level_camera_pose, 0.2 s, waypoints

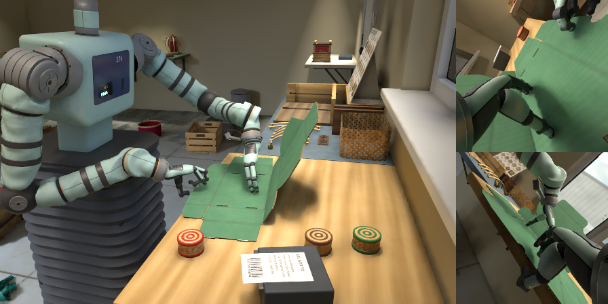R -99 479 964, 46 88 9, 87 -47 17, 30, tips 13 10 91, 13 68 91, 5 37 63. L 68 466 981, 20 98 -4, 12 2 99, 80, tips 13 7 104, 18 -86 105, 4 -86 105. Base. Camera 1279, -1 35 94, 100 2 0
R475620491546588509587453517030t500500500i500500500m500500500 L517616495520598496512502599080t500500500i500500500m500500500 B500500500

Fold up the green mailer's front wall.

R479620490546588509587453517030 L517619495521598497513501599080i500499500
